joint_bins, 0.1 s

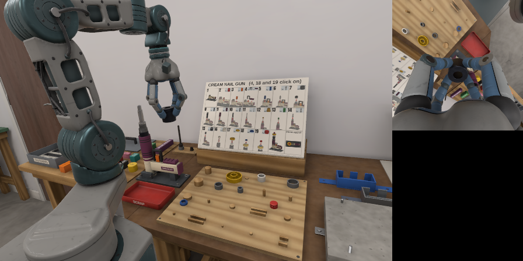R joints -23 39 -14 110 2 84 -99, 462 -4 288, 0 0 -100, 13 99 0, 38, tips 0 -28 157, 29 0 157, 0 29 157, -29 0 157. Torso joints 569. Base. Camera -156 -351 446, 88 37 -31, 35 -93 -11

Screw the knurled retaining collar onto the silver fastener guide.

123 120 135 114 132 136 133 38 128 128 128 128 128 128 128 128 128 128 128 128 128 128 128 128
